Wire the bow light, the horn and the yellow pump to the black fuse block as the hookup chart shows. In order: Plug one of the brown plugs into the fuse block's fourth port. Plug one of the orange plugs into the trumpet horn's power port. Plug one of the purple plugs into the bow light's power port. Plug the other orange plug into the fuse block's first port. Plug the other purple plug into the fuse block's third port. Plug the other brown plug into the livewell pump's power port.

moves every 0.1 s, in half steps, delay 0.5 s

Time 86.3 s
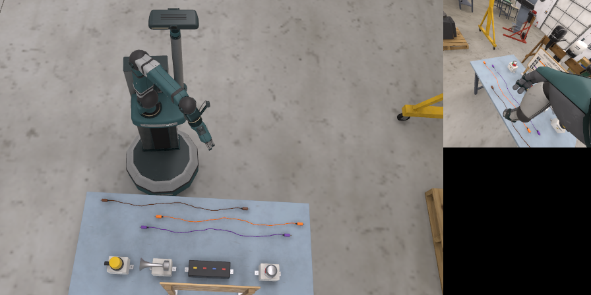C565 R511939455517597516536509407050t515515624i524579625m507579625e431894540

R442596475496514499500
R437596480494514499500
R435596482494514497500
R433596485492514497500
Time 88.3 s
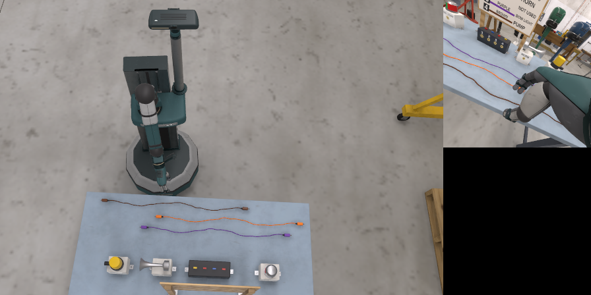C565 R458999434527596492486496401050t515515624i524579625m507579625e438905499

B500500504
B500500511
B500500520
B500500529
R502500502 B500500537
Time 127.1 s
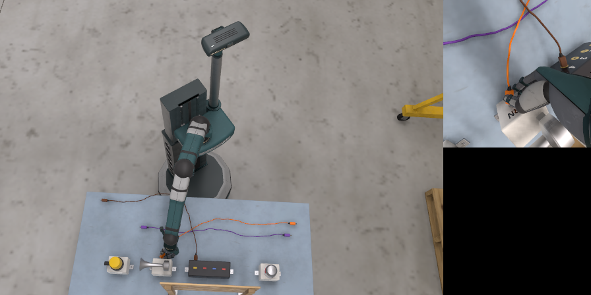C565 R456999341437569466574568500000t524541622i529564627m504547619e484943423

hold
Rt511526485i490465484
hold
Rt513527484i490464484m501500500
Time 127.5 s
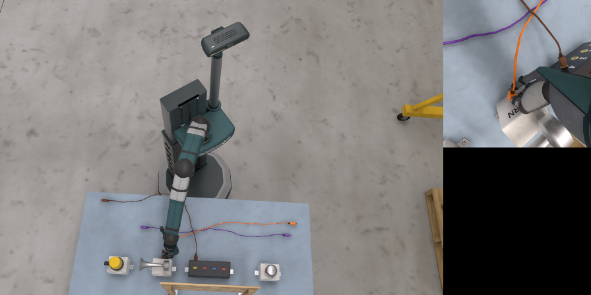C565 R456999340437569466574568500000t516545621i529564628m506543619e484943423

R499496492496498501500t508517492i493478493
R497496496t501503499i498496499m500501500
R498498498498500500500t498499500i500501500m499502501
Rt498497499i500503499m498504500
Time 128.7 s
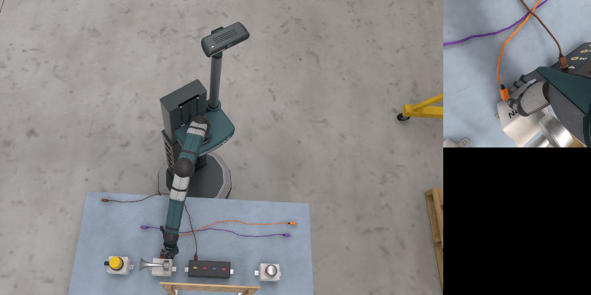C565 R456999341436570467574567499024t516528623i526577627m502558622e484943423

Rm500493500
R500500502t500498500i500501500m500499500
R501496508
R500494514500502500500
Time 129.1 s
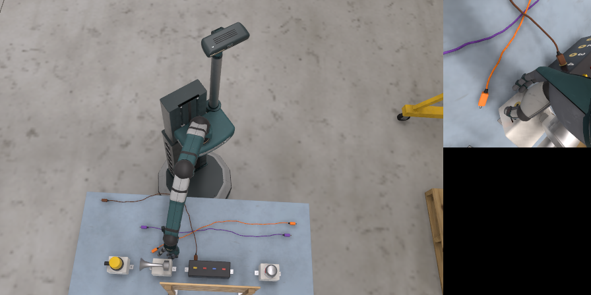C565 R456999342436573474576565496045t515519624i524576625m506583625e484944422

R501492520498504500500
R499490524498508498500
R497486527496512499500
R497488525494518497500
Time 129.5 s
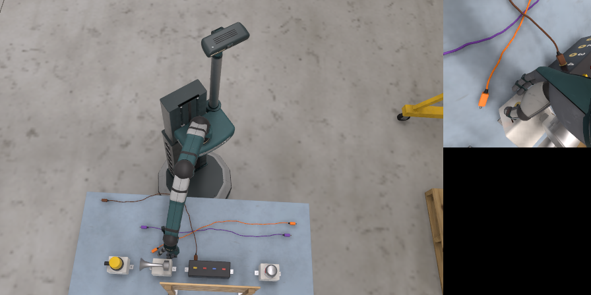C565 R457999342436573474576565496041t515519624i524575625m507575625e484943423

R496492519491526495500
R494494513491530493500
R491496509491534493500
R491494505489534491500
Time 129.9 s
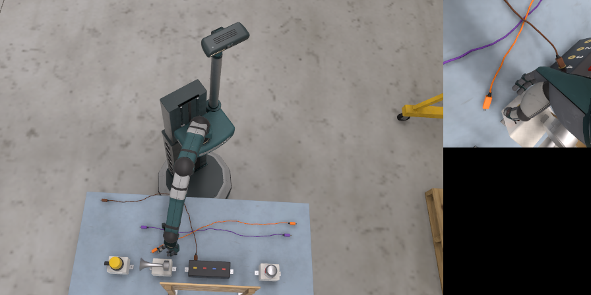C565 R456999347436573476576565492043t515518624i524576625m507576625e484938425

R491494505487534492500
R491496507487534492500
R491496505487534492500
R493496505487534490500
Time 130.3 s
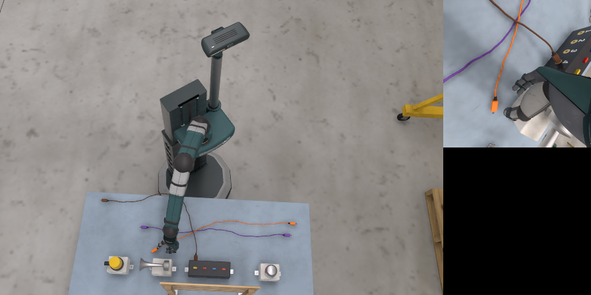C565 R455999351434574484575561473043t515518624i524576625m507576625e484935428

R493496505487532490500
R491496505487532490500
R488498504487532490500
R488498504487532490500
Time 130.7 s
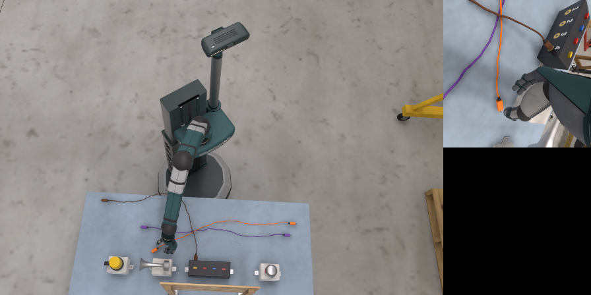C565 R453999353436577494568553449043t515518624i524576625m507576625e483932429

R490498501484532488500
R490498503484532488500
R488498504484532488500
R486498504484530488500
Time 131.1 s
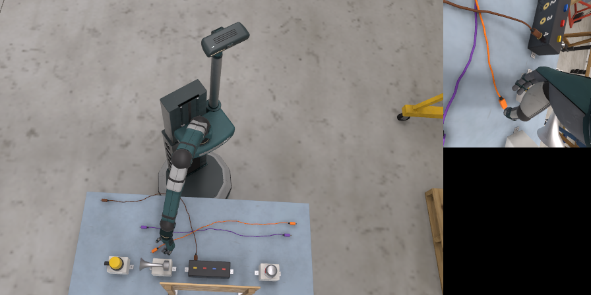C565 R452999354441581501557542429043t515518624i524576625m507576625e481931431

R487498506484530488500
R485500506484530486500
R482500504482530486500
R480500503482530486500
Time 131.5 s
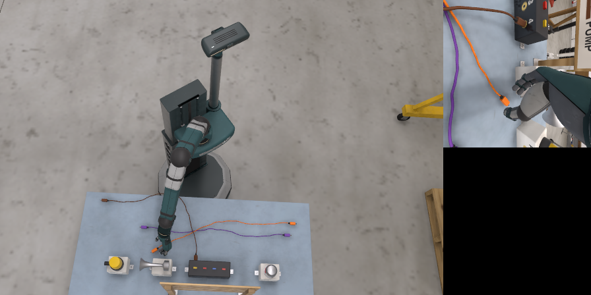C565 R450999355449586505540528413043t515518624i524576625m507576625e480929433

R480502503482528488500
R482506498484524488500
R487510492487518490500
R492512485489514493500
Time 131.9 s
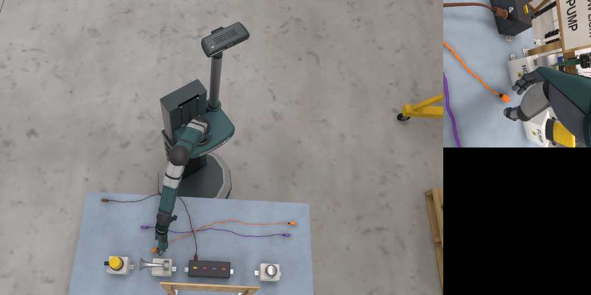C565 R447999356459591504521514403043t515518624i524576625m507576625e478929434

R498514482493508495500
R499512480
R502510484
R503506490
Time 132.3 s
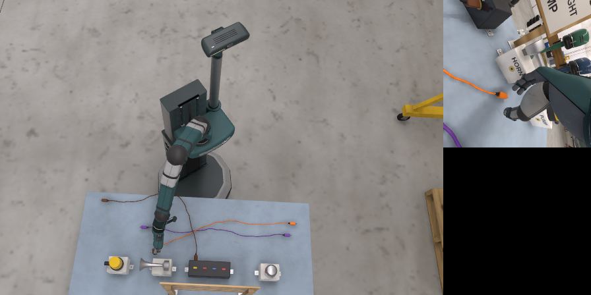C565 R443999355468595500502501400043t515518624i524576625m507576625e476930434

hold
R501502496m500503500
hold
Rm500505500
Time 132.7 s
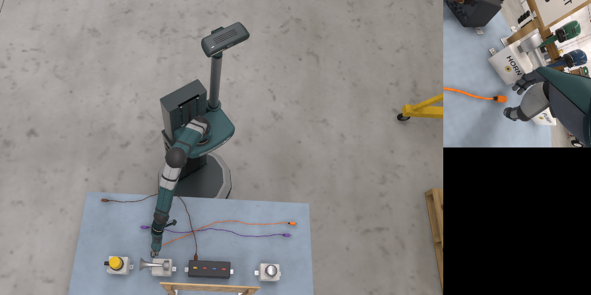C565 R443999351471596498497497400043t515518624i524576625m507576625e475933431

R499508496m501505501
R499520494502498502500m501506501
R499532494m501507501
R499544494
R497552494m502507500
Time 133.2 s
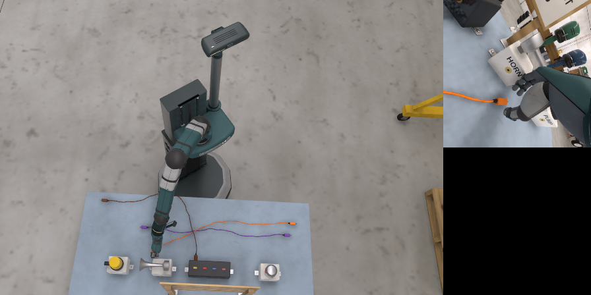C565 R443999351471596497497496400042t515518624i524576625m506573625e475933431

R493554491m504507500
R489524489
Rm502511500
R493508491m502511500
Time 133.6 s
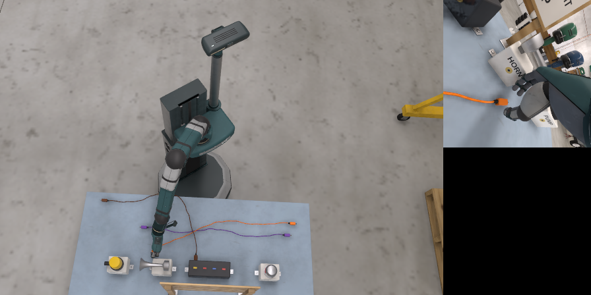C565 R444999351470595493497491400043t515518624i524576625m504574626e475935430

Rm501512500
Rm501513500
Rt500505500i500495500m500498500
R490506489m500496500
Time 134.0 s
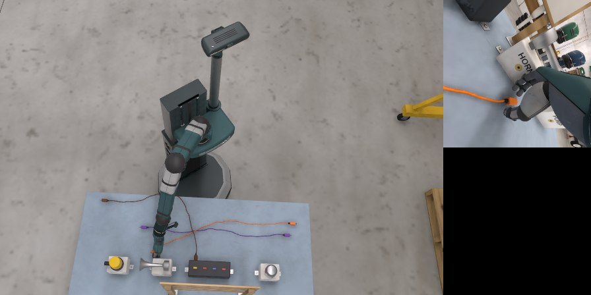C565 R444999351471595494497493400042t515518624i524576625m507573625e474940428

Ri500495500m500495500
R491508495t500504500i500495500m500496500
Rt500504500i500495500m500496501
R496506499t500504500i500495500m500496501
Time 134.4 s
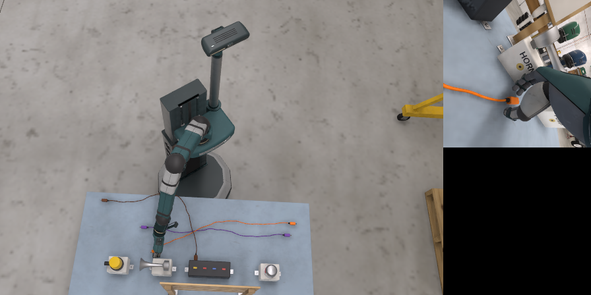C565 R444999351471596495497494400041t515518624i524575625m507573625e474940428

Rt500504500i500495500m500496500
Rt500505500i500495500m500494500
Rt500505500i500494500m500494500
Rt499500500i500494500m500499500
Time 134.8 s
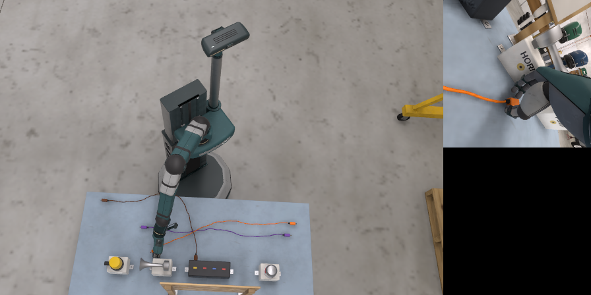C565 R444999350471596496498495400027t516524624i524568625m506563625e474941427

Ri500494500m500501499
Ri499493500
Ri499492499
Ri499492499
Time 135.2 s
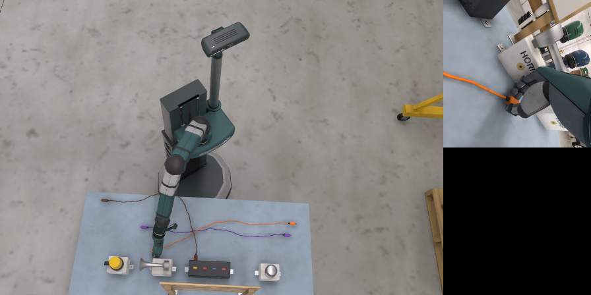C565 R444999349471596496498496400019t516528625i524564626m507558626e474941427

Rt500503500m500499500
Rt501511498i499496498m499496498
Rt502517496i499493497m499493497
Rt502520494i498491496m499491496
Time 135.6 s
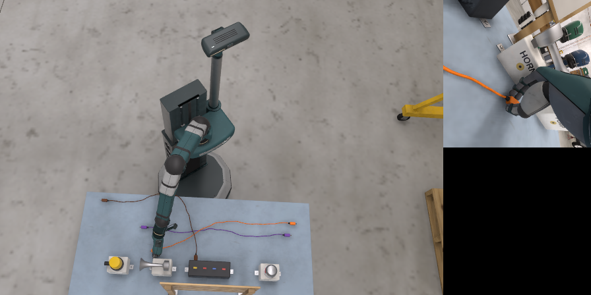C565 R444999349471596496498496400017t515526625i524558626m507559625e474941427

Rt501518494
Ri498489496m500491497
Ri498489496
R498502502
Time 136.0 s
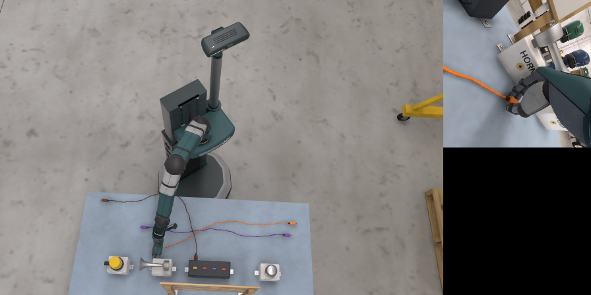C565 R444999349471596497498496400012t515529624i524555625m506558625e474941427

R498496502
R501488504
R504474503502498502500t501514496i498492497m499494497
R511464507502494502500t501513497i498493497
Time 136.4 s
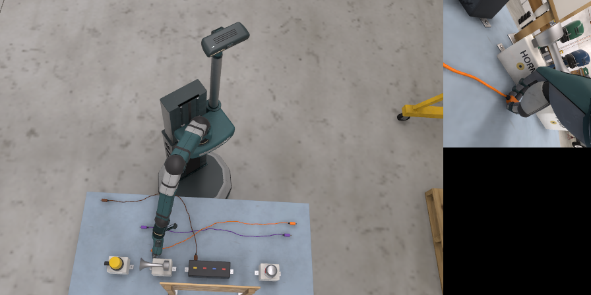C565 R443999349471596497498496400011t515530624i524554626m507558625e474941427

R520460512504490503500
R528462516509486507500
R537470523513480508500
R541478523513476510500
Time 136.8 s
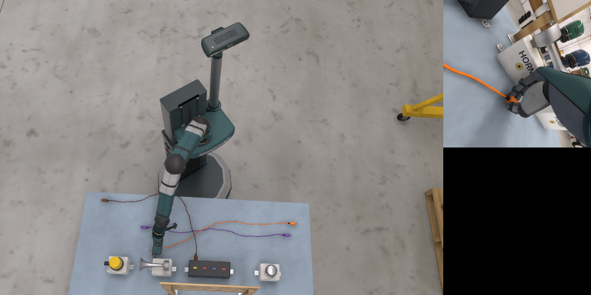C565 R444999350471596497499497400011t515530624i524554625m507558625e475938428

R537488521516474512500
R530494516516472514500m500495498
R521498509516470514500
R515502504514470514500
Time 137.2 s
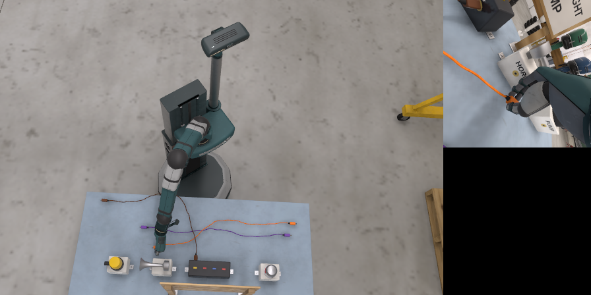C565 R449999354466594500509503400012t515529625i524554625m506557625e478931432

R510504501514470514500
R508506501514470514500
R506504501514470514500
R504502501514470514500
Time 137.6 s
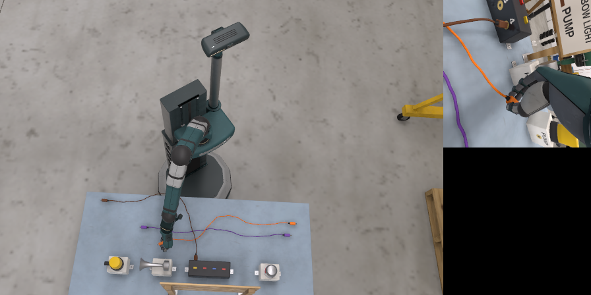C565 R455999357457590502529516406012t515529625i524554625m506557625e482927434

R504502499514470514500
R504504499512468513500
R504502499512468513500
R504502501512468513500
